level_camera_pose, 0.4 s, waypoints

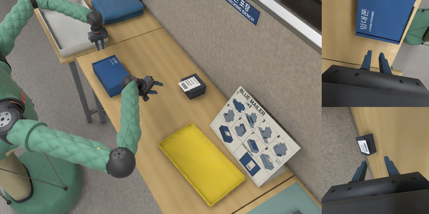R -2 1278 1110, 69 61 39, -53 79 -30, 50. L -363 1275 1440, 2 100 -6, -86 -1 -51, 22. Base. Camera 1421, 1 79 61, 100 -1 0
R499819528569561539447579470050 L409819610502600494414499449022 B500500500

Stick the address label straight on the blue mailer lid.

R520823537575551542456586474050 L410820614499600499414499449022
